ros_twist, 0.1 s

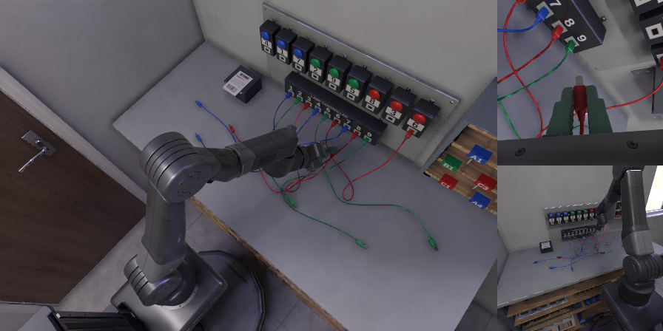R 691 -139 213, 79 -32 -53, 33 -50 80, 13. Base. Camera 229 -345 1145, 25 37 -90, 66 -74 -12

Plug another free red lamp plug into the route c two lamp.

twist: {linear: {x: 0.214, y: -0.168, z: 0.085}, angular: {x: -0.94, y: -0.37, z: -0.26}}
gripper: {position: 0.000}
cmd_vel: {linear: {x: 0.000, y: 0.000}, angular: {z: 0.00}}
